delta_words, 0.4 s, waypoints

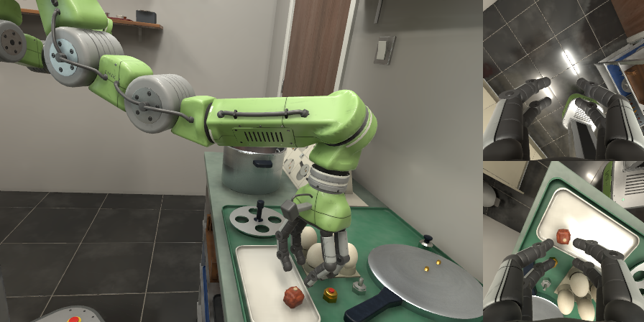R 143 336 446, -6 100 -5, -65 0 76, 29, tips 18 -22 147, 18 23 147, -18 22 146, -18 -23 147. L -517 215 1344, 8 98 19, 91 0 -41, 40, tips 18 28 147, 18 -28 146, -18 -28 146, -18 28 146. Base. Camera 409, 3 33 94, 99 -10 0

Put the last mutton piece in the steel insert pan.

R left 1 down 43 ccw 1 close 1t500500500i500500500m500499500r500500500 L right 0 open 1t500500500i500500500m500500500r500500500 B500500500
